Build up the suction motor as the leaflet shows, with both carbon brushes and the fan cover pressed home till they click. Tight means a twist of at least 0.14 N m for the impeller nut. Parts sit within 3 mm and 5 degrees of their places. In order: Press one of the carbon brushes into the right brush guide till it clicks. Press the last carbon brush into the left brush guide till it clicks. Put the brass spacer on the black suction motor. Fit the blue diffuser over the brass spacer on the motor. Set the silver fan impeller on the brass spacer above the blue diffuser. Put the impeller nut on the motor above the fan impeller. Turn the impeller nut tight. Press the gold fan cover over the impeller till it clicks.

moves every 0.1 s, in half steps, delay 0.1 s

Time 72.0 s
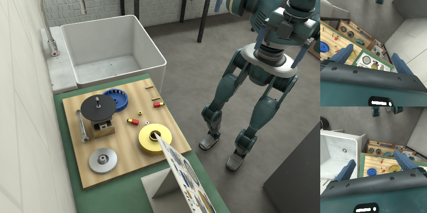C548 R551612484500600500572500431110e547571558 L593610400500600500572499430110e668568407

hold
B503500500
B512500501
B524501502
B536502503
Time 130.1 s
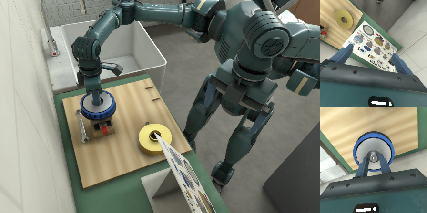C548 R455661398500600500524501403030e473615470 L547610339500600500574499433110e621568349

R518470502500494498500
R541482508500486500500
R569492514500474500500
R594500520500462500500e497498528
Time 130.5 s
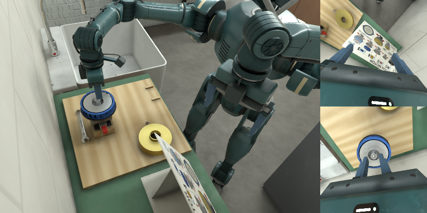C548 R460654399500600500529500404030e474613471 L547610339500600500574499433110e621568349

R604520521500454500500e497504528
R602548520500446500500e497516520
R587576517500442498500e497528514
R570596515500440498500
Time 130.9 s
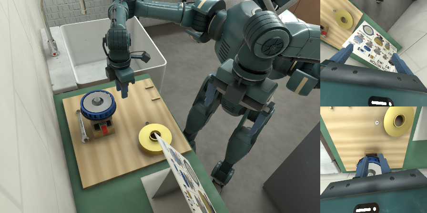C548 R480658403499600500558501419030e473614477 L547610339500600500574500433110e621568349

R557602512500440498500
R551602510500442500500
R545596509500448500500
R537582507500458500500
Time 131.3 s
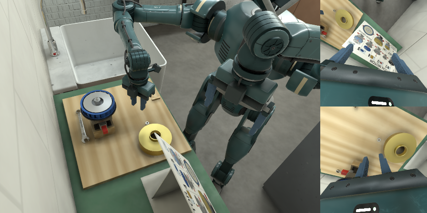C548 R493679405499600500587501450030e473622478 L547610339500600500574499433110e621568349

R527562507500468500500
R521544505500476500500
R514528503500484500500
Re501500496
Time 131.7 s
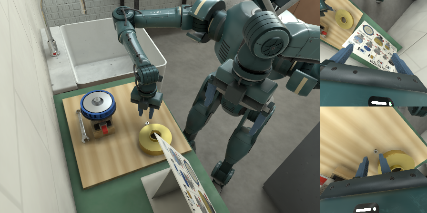C548 R500693407499600500597501474030e473628476 L547610339500600500574499433110e621568349

hold
hold
hold
R500516498500492498500
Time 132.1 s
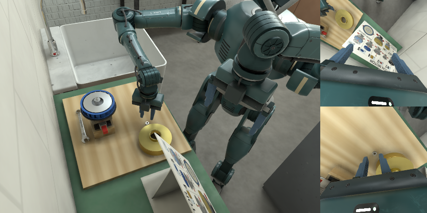C548 R500694407499600500597501477030e473628476 L547610339500600499574499433110e621567349

R500530498500484498500
R502536499500482500500
R503532497500486500500
R502530499500492500500
